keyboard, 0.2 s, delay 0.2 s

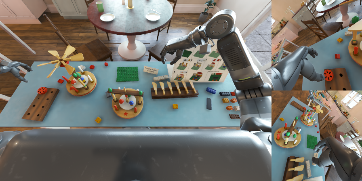R 168 370 363, -1 100 1, -91 -1 41, 22, tips 15 29 125, 24 65 126, 6 65 125, -10 40 66, -21 39 60. L -700 510 381, 1 100 0, 25 0 -97, 74, tips 15 -2 124, 24 -91 125, 6 -91 126, -10 -40 66, -21 -39 60. Base. Head 0 62. Camera 704, 0 88 47, 100 0 0

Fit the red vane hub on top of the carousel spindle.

R> d6 f1 w3 x1 L> a8 f40 s9 q9 x1
